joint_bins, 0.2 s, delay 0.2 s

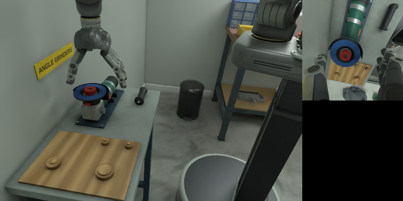R joints -69 55 -43 77 -120 -75 8, 533 458 176, 0 0 -100, -83 -56 0, 152, tips 0 -90 177, 30 91 178, 0 86 179, -30 91 177. Torso joints 877. Camera 53 947 512, 40 -74 -53, -87 -50 4

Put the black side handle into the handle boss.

127 124 127 135 131 135 126 229 128 136 128 128 120 128 128 121 128 128 119 128 128
